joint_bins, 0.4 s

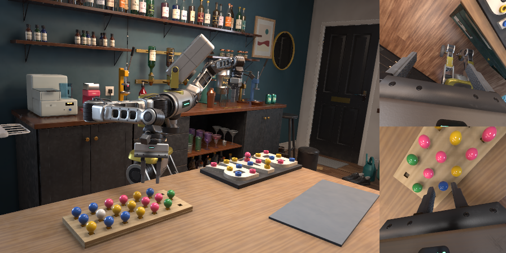R joints 90 123 -86 113 -101 85 58, 203 -603 83, 10 -24 -97, -93 -38 0, 37. L joints -16 126 48 115 -47 98 -132, 314 254 284, 0 0 -100, 0 -100 0, 110. Torso joints 372. Base. Camera 619 -1512 473, -30 93 -20, 95 31 6

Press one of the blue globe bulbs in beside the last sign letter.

125 128 113 128 122 112 132 87 128 128 128 128 128 128 128 255 128 128 128 128
